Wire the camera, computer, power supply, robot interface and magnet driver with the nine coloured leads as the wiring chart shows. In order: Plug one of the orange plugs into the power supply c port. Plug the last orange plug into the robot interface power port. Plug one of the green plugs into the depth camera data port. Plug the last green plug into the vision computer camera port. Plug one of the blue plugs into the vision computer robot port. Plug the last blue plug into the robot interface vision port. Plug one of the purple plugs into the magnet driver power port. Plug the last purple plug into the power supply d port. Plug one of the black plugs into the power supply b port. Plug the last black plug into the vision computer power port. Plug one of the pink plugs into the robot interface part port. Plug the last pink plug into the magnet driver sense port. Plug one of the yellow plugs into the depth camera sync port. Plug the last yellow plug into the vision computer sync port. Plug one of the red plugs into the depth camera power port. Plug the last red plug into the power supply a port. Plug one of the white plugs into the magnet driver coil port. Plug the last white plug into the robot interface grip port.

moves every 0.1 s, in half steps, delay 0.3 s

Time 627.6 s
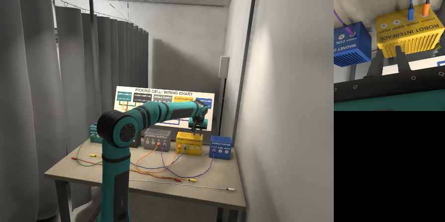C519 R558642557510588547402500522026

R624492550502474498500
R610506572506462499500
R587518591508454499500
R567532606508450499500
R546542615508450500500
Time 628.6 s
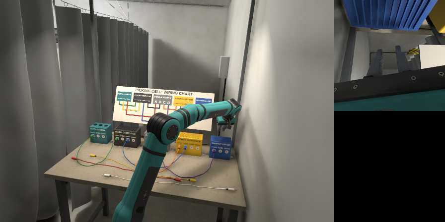C519 R598646585489586550402500478026

R489550539494452498500
R484550528494452495500
R481552521494450494500
R477552513493450493500
R475550509492450494500
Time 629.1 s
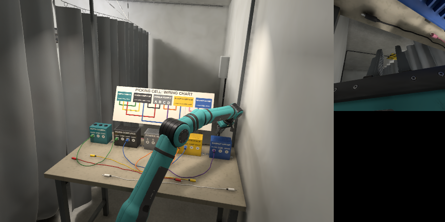C519 R598658598473586543415500447026

R473550503493452493500
R475548500494456494500
R476544499495458494500
R482534499496468495500
R487518499498480497500
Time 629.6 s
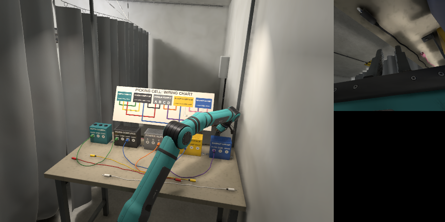C519 R594670601465590528439500421026

hold
R496498497
hold
hold
hold
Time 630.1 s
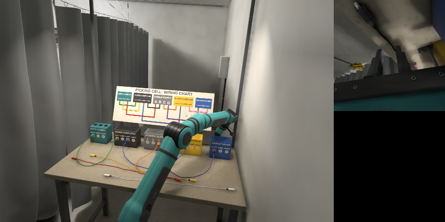C519 R591675601463591520453500412026

hold
hold
R496494497
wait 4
R494516501498498496497
R489536501
R484544504497498495500
R486540503
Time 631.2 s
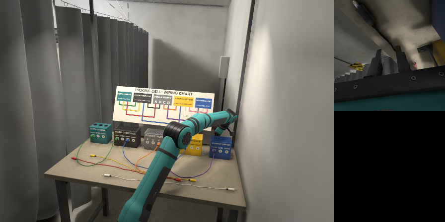C519 R591675601463591520453500412026

R490522503
R494510501
hold
R497498499500500500477
hold
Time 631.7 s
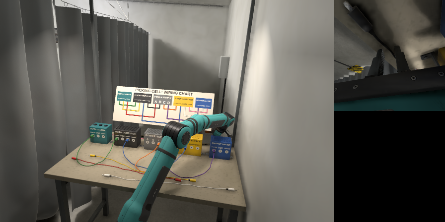C519 R589683602465592518454500411023

hold
hold
hold
hold
hold
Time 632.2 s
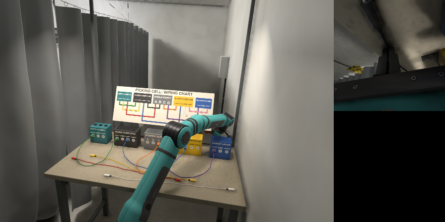C519 R589683602465592518454500411002

R503484496
R508472494
R515460490
R519456488500502500500
R522456491501512502500
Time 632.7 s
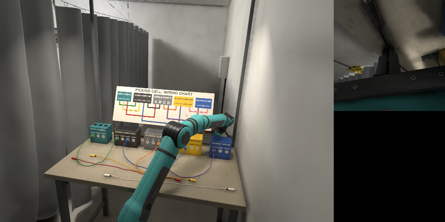C519 R589683602465592518454500411002

R526456493502524504500
R528460494503536505500
R532462495505544504500
R530462495506548506500
R528460497506550505500
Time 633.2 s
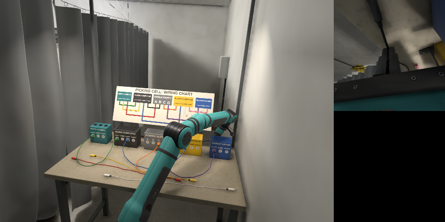C519 R593675601466592520449500414002

R524458494507550505500
R520456494507550504500
R515456495507550504500
R514450495508550503500
R513444494508550503500
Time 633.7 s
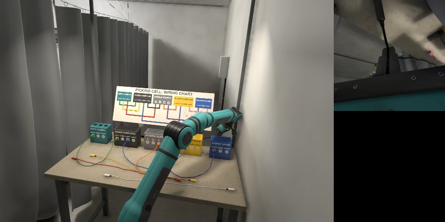C519 R599668600471590534424499435002

R514432491508550502500
R512406488511550500500
R511382483513550500500
R508366479515550500500
R506362479514550501500
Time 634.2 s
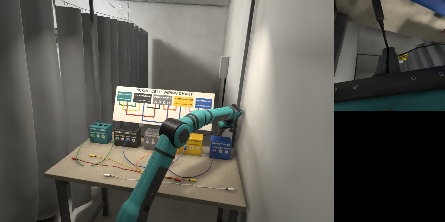C519 R603658599482587546406499466002

R505362478514550500500
R503360480514548499500
R502360478514548498500
R500358480514548495500
R501358480513550494500
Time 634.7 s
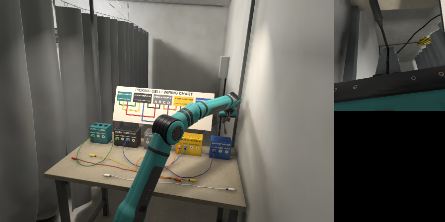C519 R605633596501582557400500501002

R498358480515548493500
R497358482522542491500
R496356484529536487500
R495358485536530482500
R495358487537526476500
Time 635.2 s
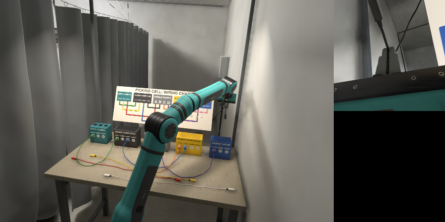C519 R606604592523576560407500536002

R492358486538522474500
R491362489538522474500
R491374489534520475500
R490386490530518476500
R492398489524516479500
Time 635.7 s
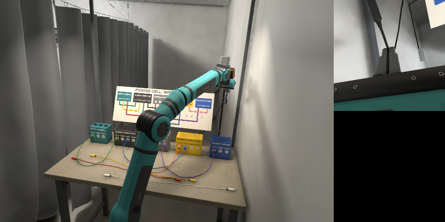C519 R605576589545557568417500555002

R493410491521514481500
R492422491520512483500
R493430492517510486500
R493440493515508487500
R495450494512508489500
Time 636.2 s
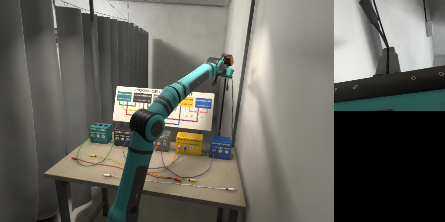C519 R604553588562535571424500565002

R494466494
R496480496504502496500
hold
hold
hold
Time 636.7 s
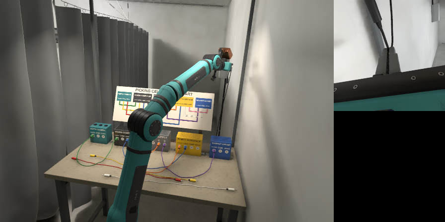C519 R603542587568522570429500570002

hold
hold
hold
hold
R497490497
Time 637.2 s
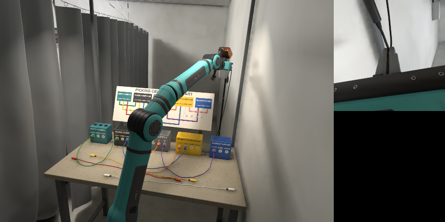C519 R603541587568521570429500570002

R497482497
R497470497501500499500
R497460497504500496500
R497446497509500492500
R497434497511500489500
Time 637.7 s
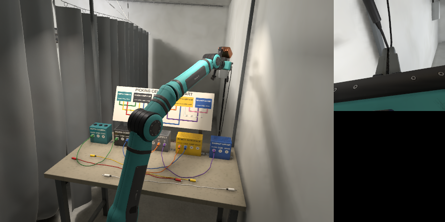C519 R603540587568521570429500570002

R494414491514500486500
R493396484516500485500
R490378476517500483500
R488370467517500483500
R483370457516500485500
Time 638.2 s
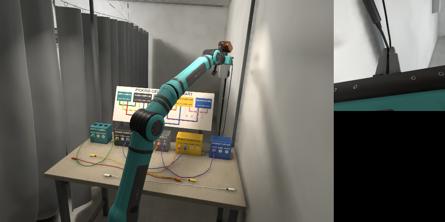C519 R603529587569514571429500570002

R479374448513500487500
R476390436
R474410431503500497500
R472442421499500501500
R468468411494502506500
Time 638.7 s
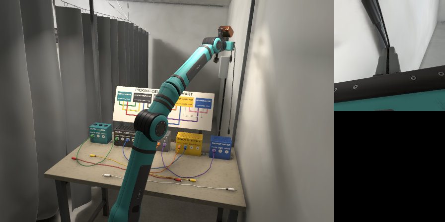C519 R601504580570499571429500570002

R464490401490502510500
R460498394487500513500
R458502384484500516500
R456504377483500517500
R454504371483500517500
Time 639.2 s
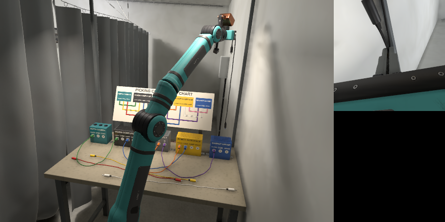C519 R596493564570501571429500570002

R451504368482500518500
R451504368480500520500
R453504370480500520500
R456504375480500520500
R456506381481500518500
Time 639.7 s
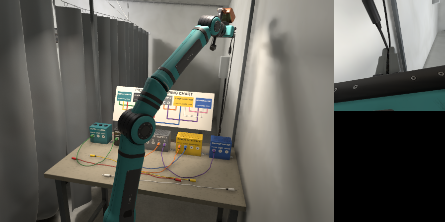C519 R587494539569516570429500570002

R458518389481500518500
R461534398483502517500
R464556406483502514500
R468576416484500513500
R472596426487500513500
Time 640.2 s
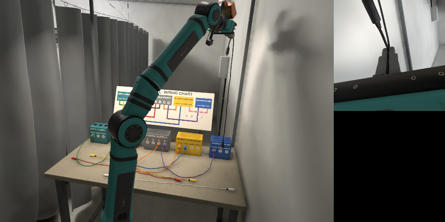C519 R578496514565535567428500570002

R475610435489500511500
R475620446490502510500
R468626456491500508500
R459630467493500507500
R449628480494502506500
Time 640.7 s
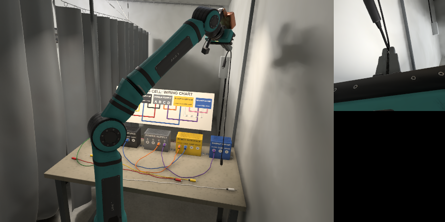C519 R573513498562547563429500570002

R434618498493510507500
R418606514491518508500
R407594524490524510500
R403588528490526510500
R403582527494528510500
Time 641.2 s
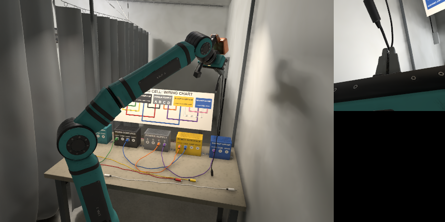C519 R564539492561553560430500571002

R403580526494526511500
R404576524495526511500
R403576522492526512500
R401574524493526512500
R401574525495526513500
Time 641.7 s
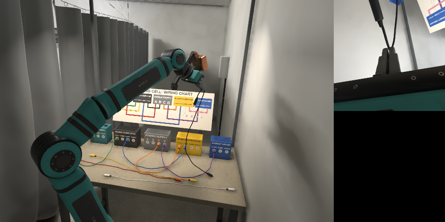C519 R545558498567560544444500583002

R400574525496526512500
R396576524496526514500
R390578525496528514500
R388578526496528516500
R387580528495530515500
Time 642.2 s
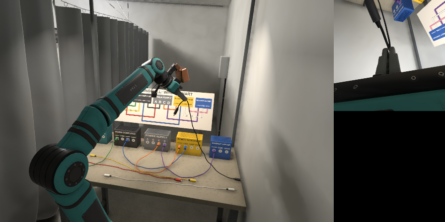C519 R525574504569567529461500592002

R386580526496530515500
R386580528496530516500
R387580527497528516500
R385580527498528516500
R384582527498528516500
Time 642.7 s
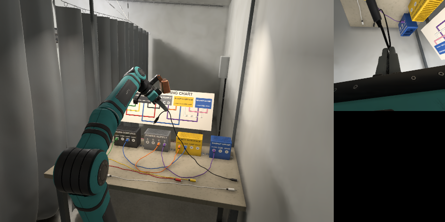C519 R502590509567573513480500598002

R386580528499530516500
R391576526499528516500
R408564521500524514500
R441540513
R470520504499508508500
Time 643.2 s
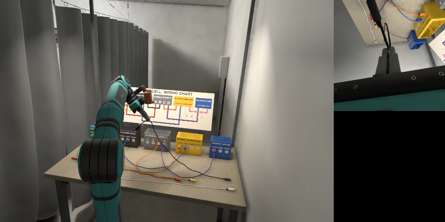C519 R478607515562579500501500600002

hold
hold
hold
hold
hold
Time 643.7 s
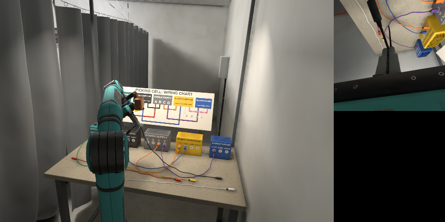C519 R466616518556583493512500599002

R502498498
R502500498
hold
R502500498
hold
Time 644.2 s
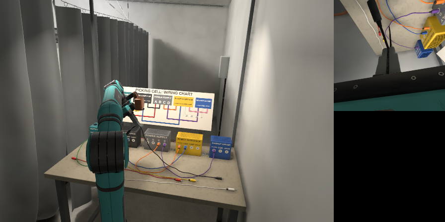C519 R466616518556583493512500599002

hold
hold
R475534493500498504500
R452574486501498508500
R431606480501498510500
R423618479503498512500
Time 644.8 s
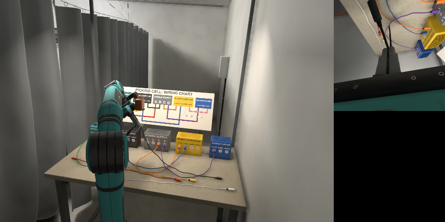C519 R466616518556583493512500599002

R419622477504498514500
R419624476501498514500
R419624478502498516500
R422626480501498514500
R422626483501498514500
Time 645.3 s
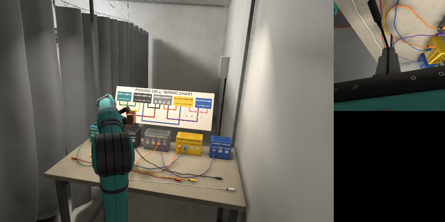C519 R452638515550586495510500599002

R424626485501498514500
R433620490501500514500
R441610493501500512500
R455588496
R468566499
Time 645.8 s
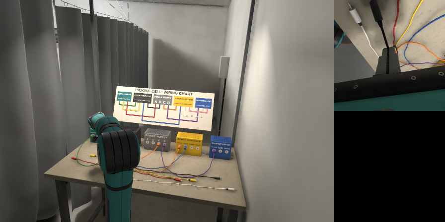C519 R436664511543590496509500600002

R482538500
hold
R498504498
hold
hold
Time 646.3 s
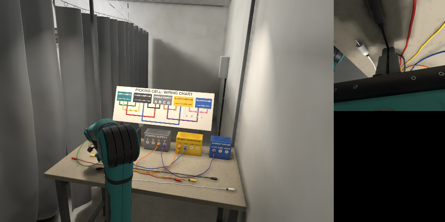C519 R429680511539592497509500600002

hold
hold
hold
R500498498500500500514
hold
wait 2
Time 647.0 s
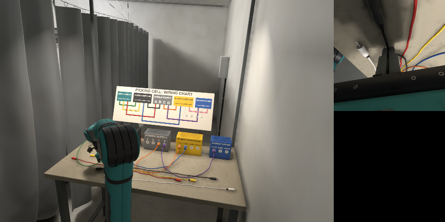C519 R428681511539592497509500600002

R508478497
R518440496
R542412494502500498540
R576404493502500498540
R605420489500500496540
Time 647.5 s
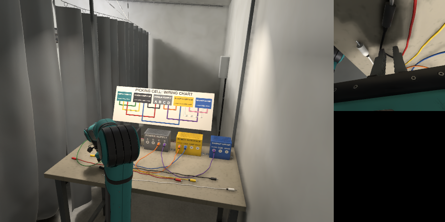C519 R429679511539592496509500600016

R629440487500500496534
R639460486499500494500
R645474485
R647484485499500494500
R649492485499500494500
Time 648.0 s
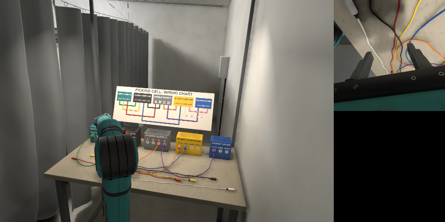C519 R447663510540592497509500600074

R649496485499500494500
R649498485501500494500
R649498485501500492500
R649500485
R649500485499498492500
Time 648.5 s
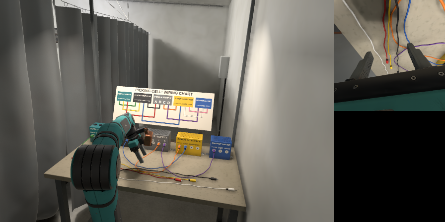C519 R477661507542591496509500600074

R651500485
R651500485499500494500
R651502483500500494500
R649502484499500492500
R649502483
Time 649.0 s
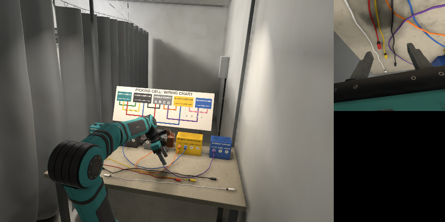C519 R508661504544589496508500600074

R649502486499500492500
R649500486
R643500486500500494500
R633500487500500494500
R603500489
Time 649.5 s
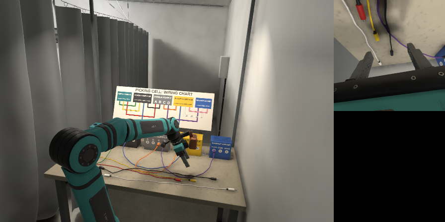C519 R539661502547588496508500600074

R562500493
hold
hold
hold
hold
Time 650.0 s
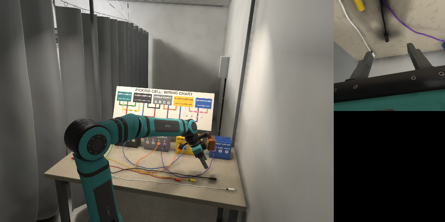C519 R560662500549587496508500600074

hold
hold
R498498498
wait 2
R517536493502508500460
R537574485502516500460
R550598481500522500463
R550596482500520500500
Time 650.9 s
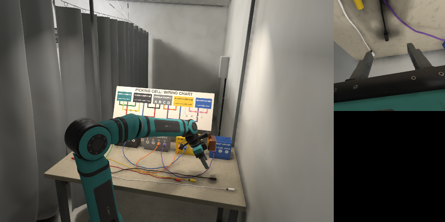C519 R561662500550587496508500600073

R538578486500514498500
R529558491
R515534493
hold
hold
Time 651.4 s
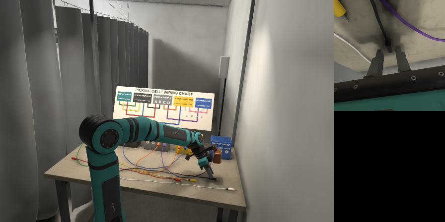C519 R570680497549587490521500598026

R500498498500500500474
hold
hold
hold
R498496498
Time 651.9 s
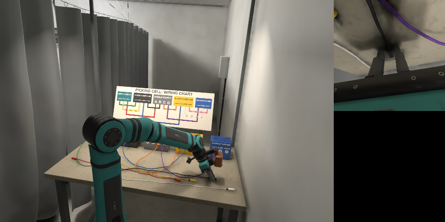C519 R572683497549586490521500598013

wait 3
R494468501500494500500
R487440507500486500500
R466416522502472500500
R442412537502460500500
R419422554502454500500
R403438562500450500500
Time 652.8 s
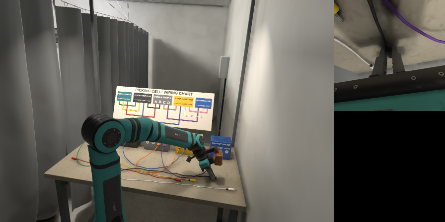C519 R571679497549587491518500598012

R393456568500450500500
R388472572500448500500
R384480574502448502500
R383488574502448502500
R382492573501448502500
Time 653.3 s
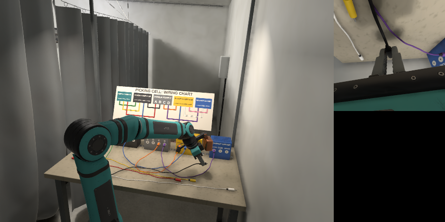C519 R555665508550586506487500599012

R382496572502448501500
R380498573502448501500
R381500574502448501500
R380502573501448503500
R381502573500448503500
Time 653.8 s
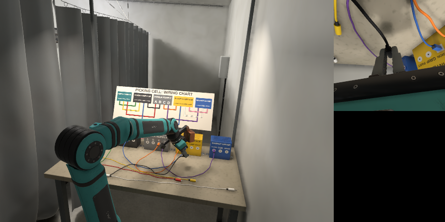C519 R532662523545586524453501588012

R379502573500448503500
R380504572501448501500
R380510572501448502500
R382514572501450502500
R392522580499450503500
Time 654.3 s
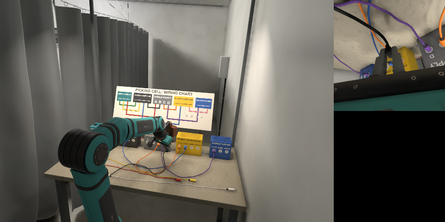C519 R507662538533586538424501565012

R409528588501450502500
R443532587501458502500
R473530578501468502500
R492520552
hold
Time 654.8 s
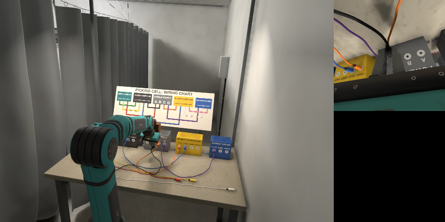C519 R484666554518587547406501534012

hold
hold
hold
hold
hold
